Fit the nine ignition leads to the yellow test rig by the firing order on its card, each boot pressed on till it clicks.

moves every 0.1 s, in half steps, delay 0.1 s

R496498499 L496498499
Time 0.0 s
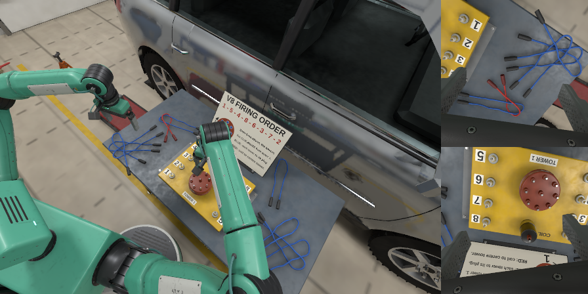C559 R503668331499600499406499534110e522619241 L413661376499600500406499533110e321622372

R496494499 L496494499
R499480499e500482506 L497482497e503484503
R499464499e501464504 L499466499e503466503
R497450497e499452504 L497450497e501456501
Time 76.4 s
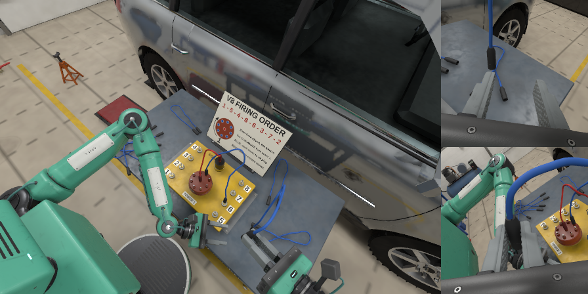C559 R522624271438527573577534553015e538657153 L517697280595531491490500400046e431646364

hold
hold
hold
hold
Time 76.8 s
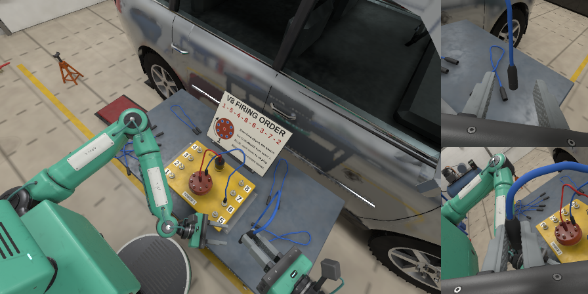C559 R522624271438527573577534553015e538657153 L517697280595531491490500400046e431646364

hold
hold
hold
hold
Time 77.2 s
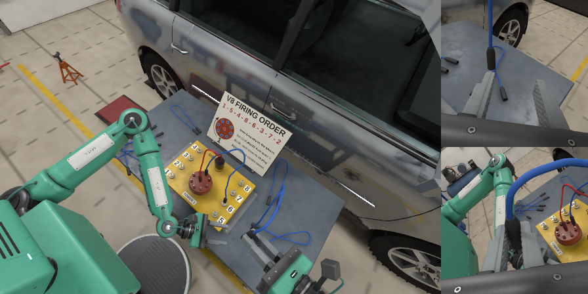C559 R522624271438527573577534553015e538657153 L517697280595531491490500400046e431646364

hold
hold
hold
hold
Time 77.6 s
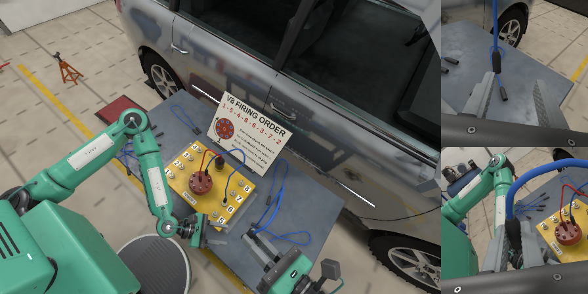C559 R522624271438527573577534553015e538657153 L517697280595531491490500400046e431646364

hold
hold
hold
hold
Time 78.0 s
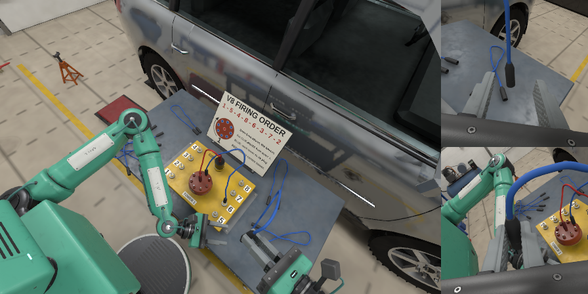C559 R522624271438527573577534553015e538657153 L517697280595531491490500400046e431646364

hold
hold
hold
hold
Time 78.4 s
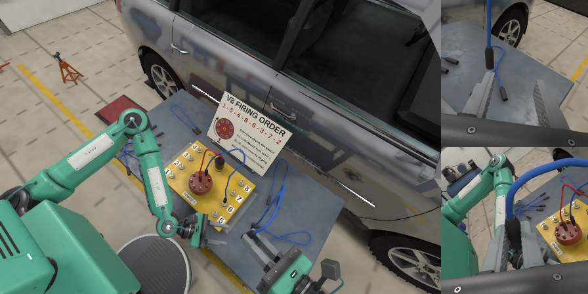C559 R522624271438527573577534553015e538657153 L517697280595531491490500400046e431646364

hold
hold
hold
hold
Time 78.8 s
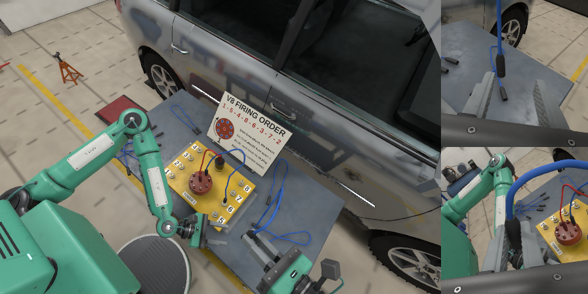C559 R522624271438527573577534553015e538657153 L517697280595531491490500400046e431646364

hold
hold
hold
hold
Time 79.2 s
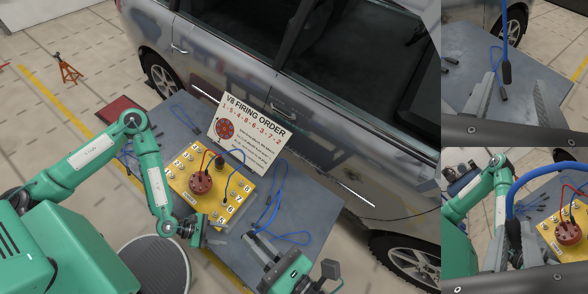C559 R522624271438527573577534553015e538657153 L517697280595531491490500400046e431646364

hold
hold
hold
hold
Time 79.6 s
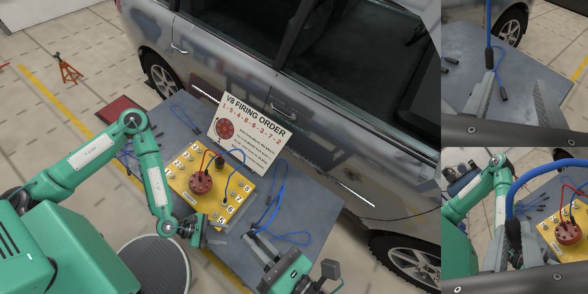C559 R522624271438527573577534553015e538657153 L517697280595531491490500400046e431646364

hold
hold
hold
hold
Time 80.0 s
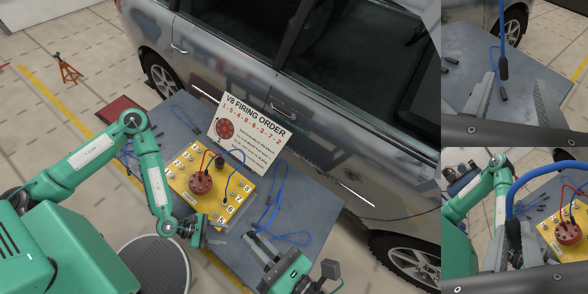C559 R522624271438527573577534553015e538657153 L517697280595531491490500400046e431646364

hold
hold
hold
hold
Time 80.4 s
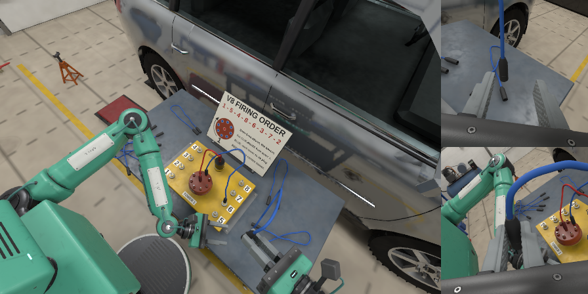C559 R522624271438527573577534553015e538657153 L517697280595531491490500400046e431646364

hold
hold
hold
hold
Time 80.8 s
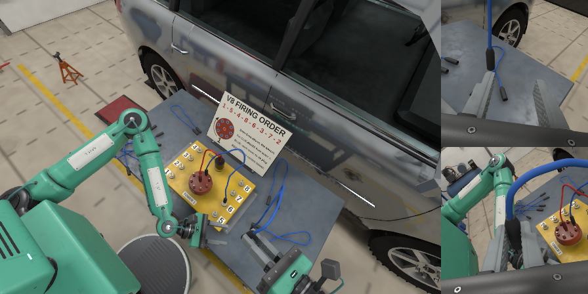C559 R522624271438527573577534553015e538657153 L517697280595531491490500400046e431646364

hold
hold
hold
hold
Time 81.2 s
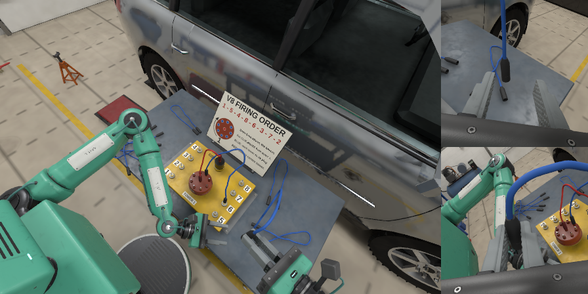C559 R522624271438527573577534553015e538657153 L517697280595531491490500400046e431646364

hold
hold
hold
hold
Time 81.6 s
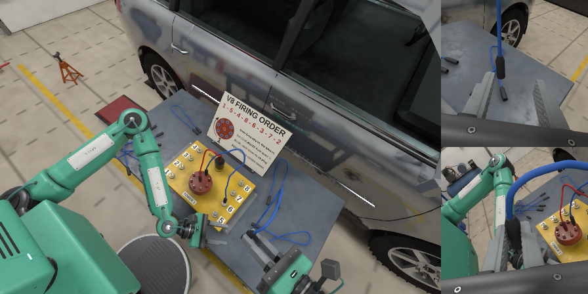C559 R522624271438527573577534553015e538657153 L517697280595531491490500400046e431646364

hold
hold
hold
hold
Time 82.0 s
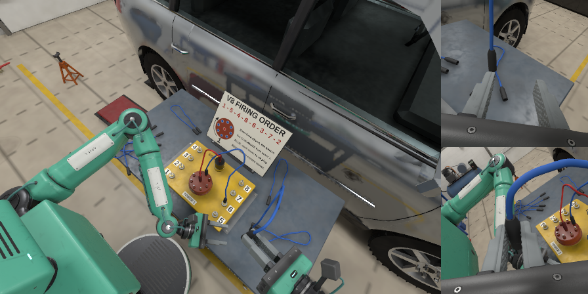C559 R522624271438527573577534553015e538657153 L517697280595531491490500400046e431646364

hold
hold
hold
hold
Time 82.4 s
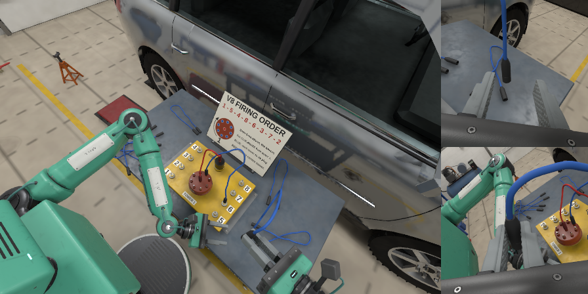C559 R522624271438527573577534553015e538657153 L517697280595531491490500400046e431646364

hold
hold
hold
hold
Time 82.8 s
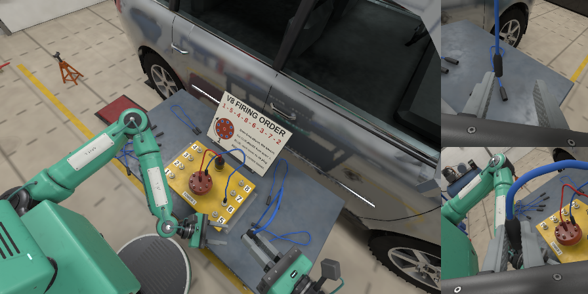C559 R522624271438527573577534553015e538657153 L517697280595531491490500400046e431646364

hold
hold
hold
hold
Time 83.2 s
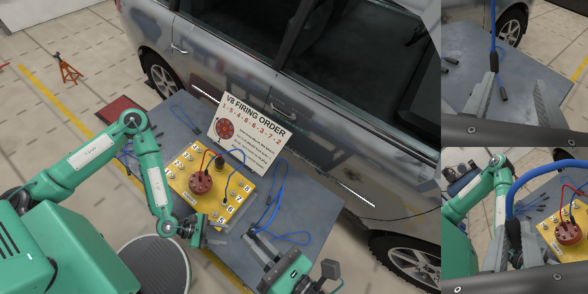C559 R522624271438527573577534553015e538657153 L517697280595531491490500400046e431646364

hold
hold
hold
hold
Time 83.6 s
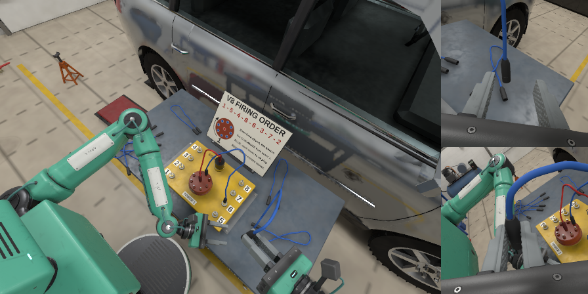C559 R522624271438527573577534553015e538657153 L517697280595531491490500400046e431646364

hold
hold
hold
hold
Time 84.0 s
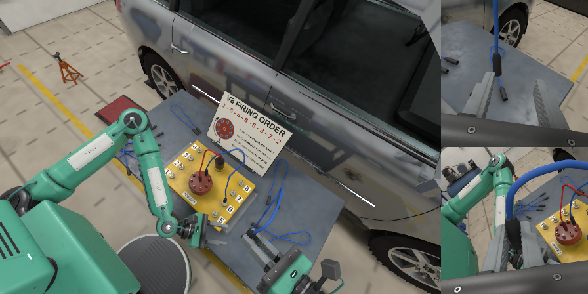C559 R522624271438527573577534553015e538657153 L517697280595531491490500400046e431646364

hold
hold
hold
hold
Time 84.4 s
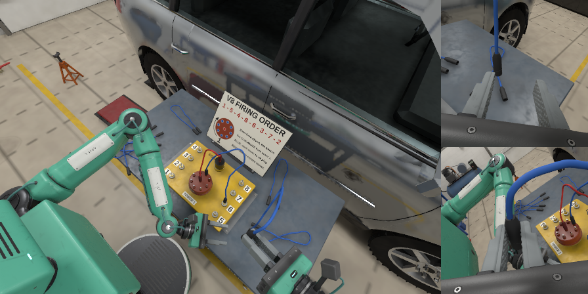C559 R522624271438527573577534553015e538657153 L517697280595531491490500400046e431646364

hold
hold
hold
hold
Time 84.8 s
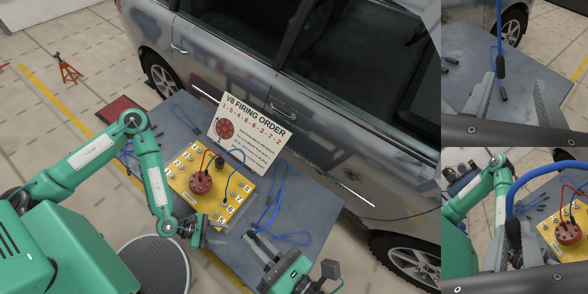C559 R522624271438527573577534553015e538657153 L517697280595531491490500400046e431646364

hold
hold
hold
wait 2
L504502499499500506500
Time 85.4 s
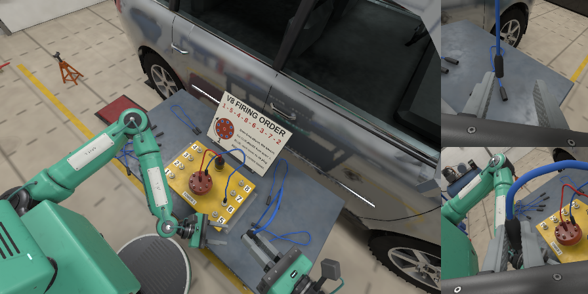C559 R522624271438527573577534553015e538657153 L517697280595531491490500400046e431646364

L514510499497500513500
L528518505495498519500
L539526512495496528500
L548534520488498536500
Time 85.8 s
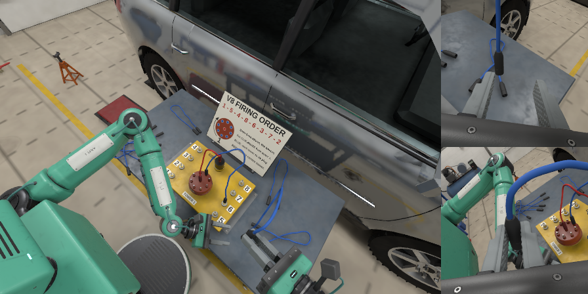C559 R522624271438527573577534553015e538657153 L521700280592539491491498400046e432643362

L552540525484500537500
L552536519486500527500
L552530509491500518500
R494496499 L546524499
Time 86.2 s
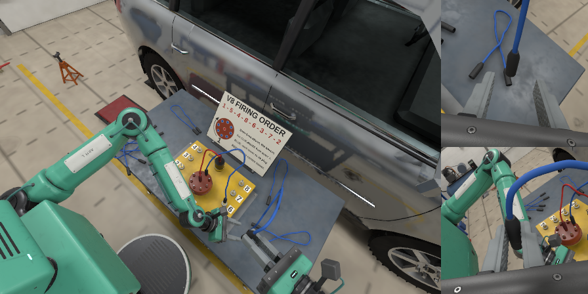C559 R522624271438527573577534553015e538657153 L531707284581557488494488401046e435638358

L537518495500500503500
L526514494
L520508496
L510506497
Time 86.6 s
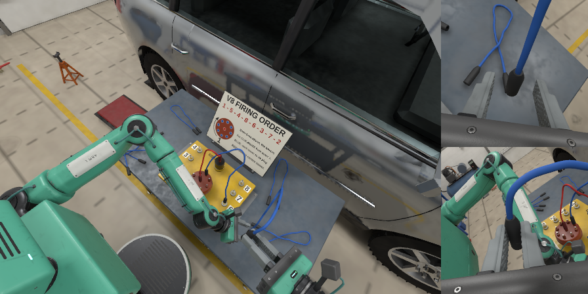C559 R522624271438527573577534553015e538657153 L542712284578561486494485401046e440639352

L502502499500500500460
L497498500500500500460
L497498500502500499466
L497498500
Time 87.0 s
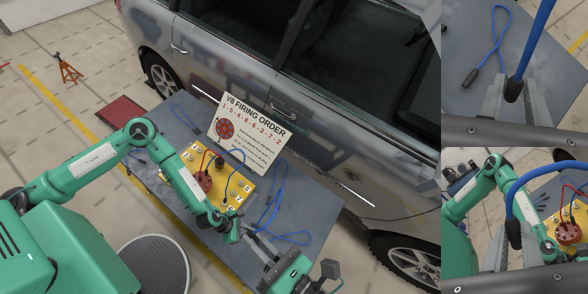C559 R522624271438527573577534553015e538657153 L543713283578562486494485401016e441640351

hold
hold
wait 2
R491500508 L488482505
R484500518 L473468512
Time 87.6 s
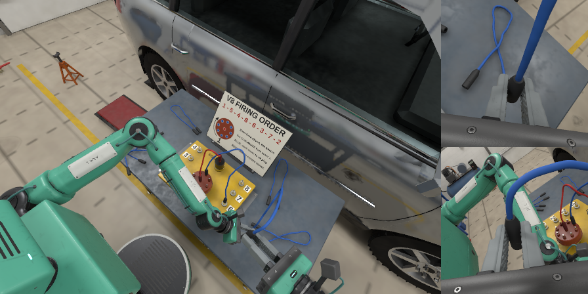C559 R522624271438527573577534553015e538657153 L543713283578561486494486401016e441640351

R467502535 L447462523
R453504549 L423466538
R445504559 L407476548501502502500
R443504560e522478542 L401486550504504505500
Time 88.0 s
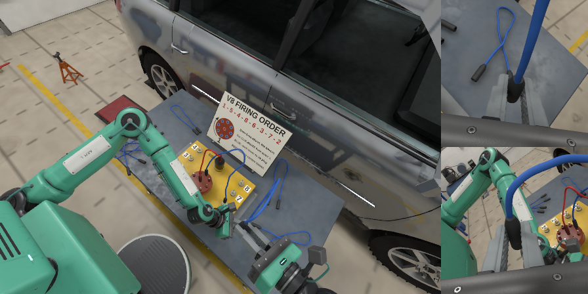C559 R517625278438527573577534553015e541655157 L534707288578561487494486401016e433634358

R444504561e523472546 L401494550505504506500
R444504561e524472551 L403498552504504507500
R446506563 L405500558504504507500
R447504567 L404504563505506509500
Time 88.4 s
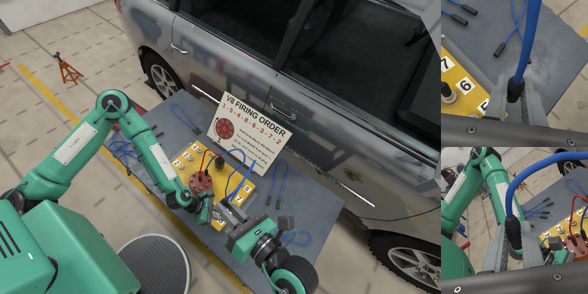C559 R507626290438527573577534553015e546650166 L516705298576564486492488401016e418627369

R448504572 L407504566505506509500
R449506573 L412504570504504507500
R453506575e518466576 L417506576504504505500
R460504577 L424506581506504501500
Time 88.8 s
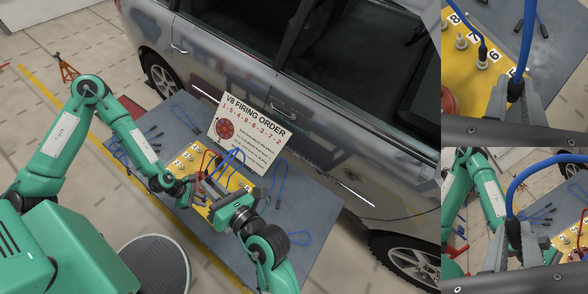C559 R495628306438527573577534553015e551644181 L495706314571568486489490401016e398621377

R475504573 L435506588505504496500
R494508568 L448506595506504492500
R523516559 L469508601505504488500
R549524550 L490510601504504483500
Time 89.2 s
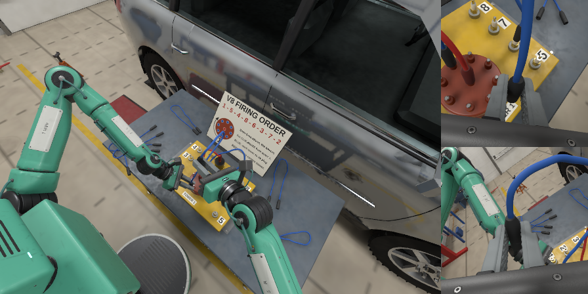C559 R490629320438527573577534553015e554639196 L483707330572568486486493401016e377620383

R580538537500496497500 L517518593506504485500
R600552524502492496500 L538520580505502488500
R606564503502490493500e507548499 L546520550504502492500
R601570484504490492500 L541518521
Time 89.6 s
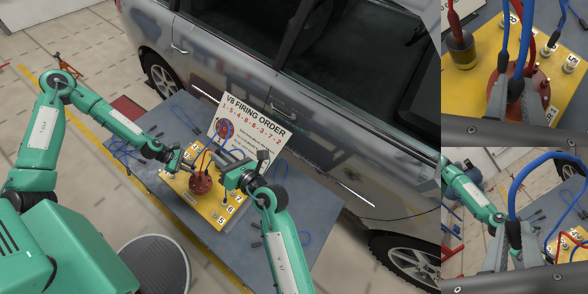C559 R506638331436528571576533556015e556646202 L484711352579559486483499402016e367629388

R584574472502488490500 L521510503
R571578473502488490500
R562582480504486489500
R559588487504486489500 L496498498
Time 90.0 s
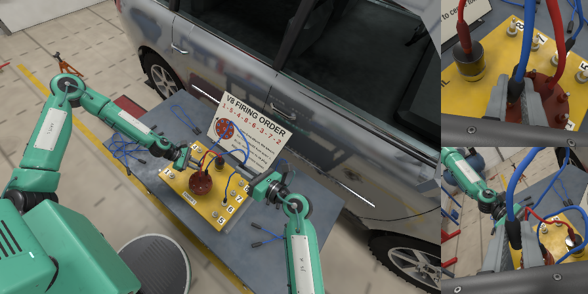C559 R525654327431530566573527563015e556655199 L490713355580558486482500402016e371633389

R556590495504484489500e503528523
R552592501504484489500
R546594509504484489500
R540596517504484489500
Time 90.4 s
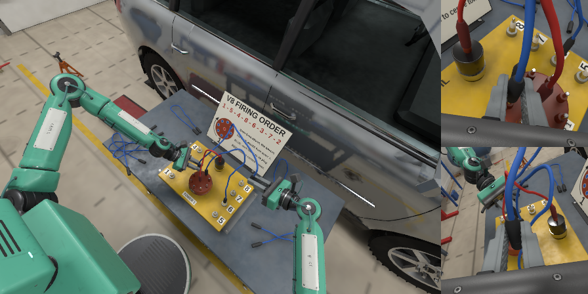C559 R538673325427534559567520572015e557662201 L490713355580558486482500402016e371633389

R534594526507482489500
R528594537508482491500
R517594546509482492500e491542590
R506592552509484492500e487538594
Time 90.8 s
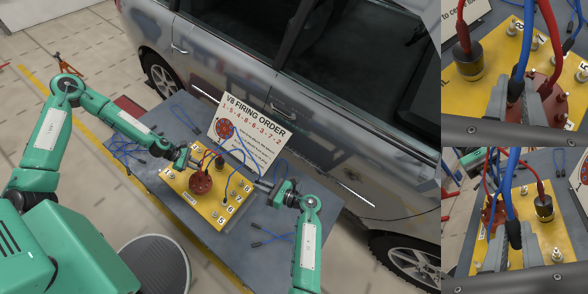C559 R545691329422536552559513580015e557671214 L490713355580558486482500402016e371633389

R493588555509484492500e481538596
R482582557509484492500
R471572550508488494500
R466560541506492495500
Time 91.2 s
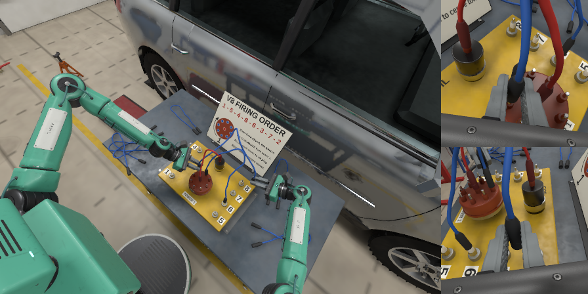C559 R546713342417537543547503588015e554679233 L490713355580558486482500402016e371633389

R472544526
R477528513
R487514506500500500500
R493502501 L499498498
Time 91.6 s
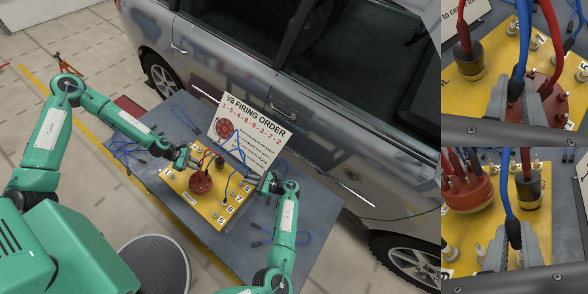C559 R541723349417537541544500590015e550685241 L490713355580558486482500402016e371633389

hold
hold
hold
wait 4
R496504501 L500506497
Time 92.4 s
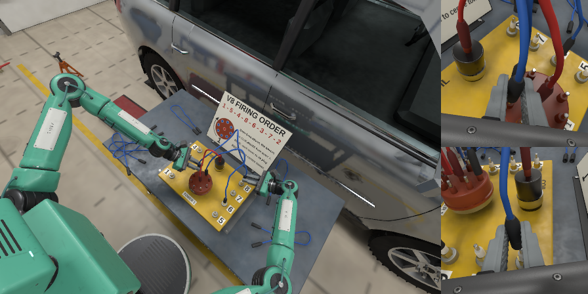C559 R540724349416537540543500590015e550685241 L490713355580558486482500402016e371633389

R494514505 L503514497
R494518505 L502516499
R497516500499500498500 L499516498
R497514497 L497516497500500497500
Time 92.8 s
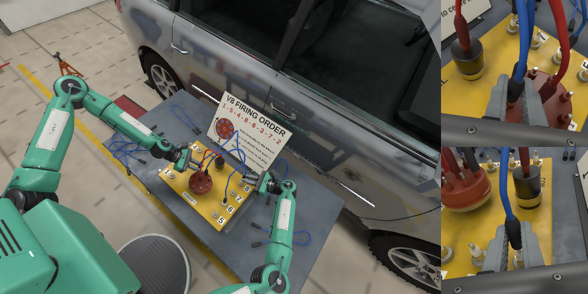C559 R539727350416537540543500590015e549687243 L491716355580558486482500402016e372635389

R497516497 L497516497
R496518498 L497518500
R499524498 L497522500
R500528497 L497528500
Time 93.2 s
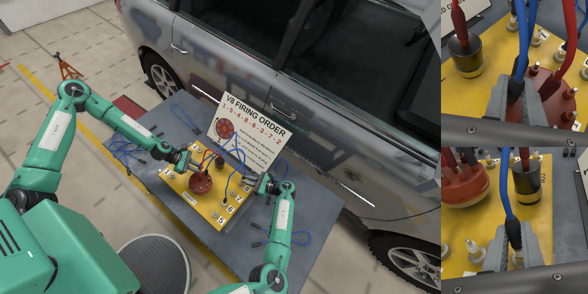C559 R539730350416537541543499590015e548688244 L491720355581557485482500402016e371641391

R500532497 L497532500500500503500
R500532497 L499532498
hold
hold
